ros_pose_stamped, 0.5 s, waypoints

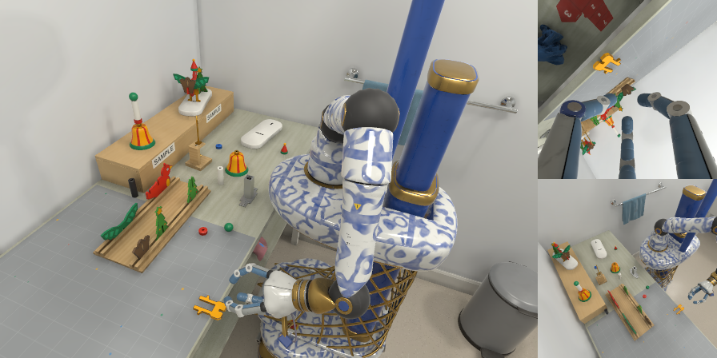R 157 452 108, 90 1 -44, 41 34 84, 35, tips 0 -26 147, 22 12 147, -22 12 147. Base. Camera -36 857 766, 25 -75 -61, -93 -36 6
pose: {position: {x: 0.1572, y: 0.4518, z: 0.1084}, orientation: {x: 0.485, y: 0.698, z: 0.306, w: 0.429}}
gripper: {position: 0.0348}
thumb: {thumb_x: 0.0000, thumb_y: -0.0260, thumb_z: 0.1471}
index: {index_x: 0.0217, index_y: 0.0124, index_z: 0.1468}
middle: {middle_x: -0.0218, middle_y: 0.0125, middle_z: 0.1466}
base: {forward: 0.0000, left: 0.0000, turn_left: 0.000}

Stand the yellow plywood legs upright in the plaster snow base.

pose: {position: {x: 0.1434, y: 0.4513, z: 0.0799}, orientation: {x: 0.534, y: 0.543, z: 0.459, w: 0.457}}
gripper: {position: 0.0357}
index: {index_x: 0.0221, index_y: 0.0126, index_z: 0.1469}
middle: {middle_x: -0.0220, middle_y: 0.0124, middle_z: 0.1468}
base: {forward: 0.0000, left: 0.0001, turn_left: 0.000}
